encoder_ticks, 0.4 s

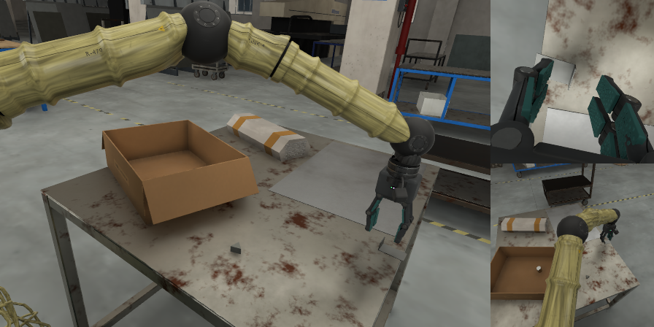R joints 110 23 -49 56 -137 65 122, 756 -829 863, 0 0 -100, 5 100 0, 56. Torso joints 588. Camera 23 -912 1304, 75 52 -41, 59 -80 5
3301,2309,1494,2689,486,2785,3437,56,588

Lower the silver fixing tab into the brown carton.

3285,2312,1501,2683,497,2775,3437,56,588
